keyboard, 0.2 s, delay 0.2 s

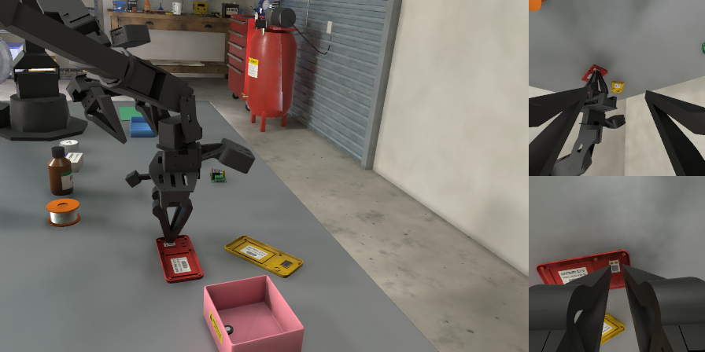R -111 334 580, 0 100 0, -23 0 97, 12. L -187 223 708, 56 72 -41, 58 2 82, 66. Camera 355, 3 37 93, 100 -7 0

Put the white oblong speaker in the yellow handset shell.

R> f2 s1 q2
